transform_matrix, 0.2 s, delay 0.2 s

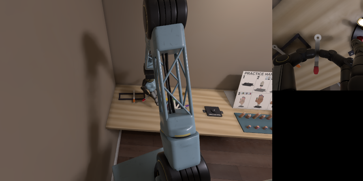R 628 -145 66, 1 -6 -100, -86 -51 2, 5, tips 0 -16 158, 30 101 173, 0 12 160, -30 103 172. Camera 15 177 869, 64 -22 -74, -32 -95 0
matrix: 0.506 -0.862 0.008 0.628 -0.861 -0.506 -0.057 -0.145 0.053 0.022 -0.998 0.066; gripper: 0.005; thumb: 0.000 -0.016 0.158; index: 0.030 0.101 0.173; middle: 0.000 0.012 0.160; ring: -0.030 0.103 0.172

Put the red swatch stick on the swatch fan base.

matrix: -0.278 -0.959 -0.059 0.542 -0.959 0.280 -0.034 -0.219 0.049 0.047 -0.998 0.069; gripper: 0.000; thumb: 0.000 -0.012 0.156; index: 0.030 0.100 0.173; middle: 0.000 0.006 0.157; ring: -0.030 0.100 0.174
